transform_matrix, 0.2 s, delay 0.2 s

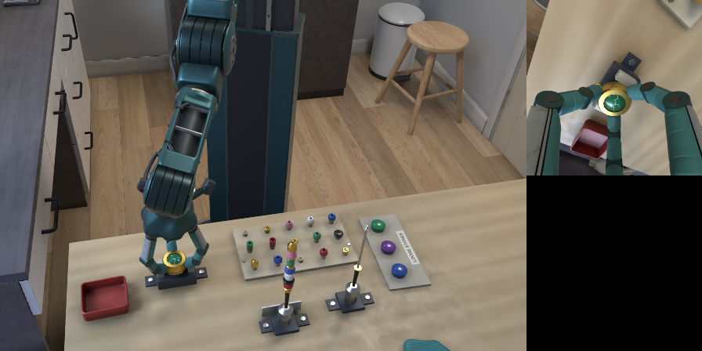R 479 -17 56, 0 1 -100, 88 47 0, 37, tips 0 -26 151, 23 13 151, -24 14 151. Base. Camera 1094 245 835, -74 -13 -66, -20 98 3
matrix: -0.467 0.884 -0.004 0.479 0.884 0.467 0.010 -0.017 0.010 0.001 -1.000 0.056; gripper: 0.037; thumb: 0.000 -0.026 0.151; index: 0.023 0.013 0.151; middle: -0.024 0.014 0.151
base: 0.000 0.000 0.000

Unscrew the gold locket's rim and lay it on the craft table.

matrix: -0.973 0.229 -0.004 0.481 0.229 0.973 0.002 -0.017 0.005 0.001 -1.000 0.057; gripper: 0.022; thumb: 0.000 -0.005 0.142; index: -0.003 -0.001 0.136; middle: 0.003 -0.002 0.136
